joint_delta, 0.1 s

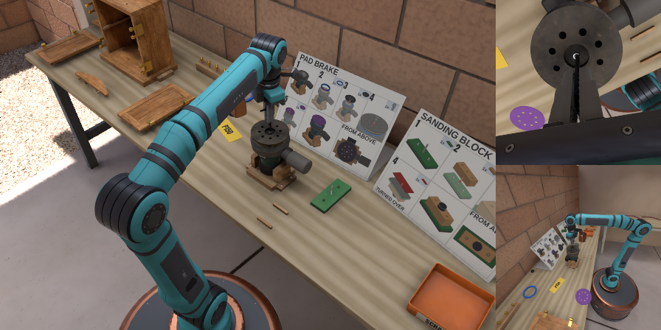R joints -4 -15 102 0 93 -149, 500 33 254, 0 0 -100, -44 -90 0, 5. Base. Camera -327 -559 1084, 54 45 -71, 60 -80 -5

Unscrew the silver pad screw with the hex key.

R503500500500499867496 B500500500
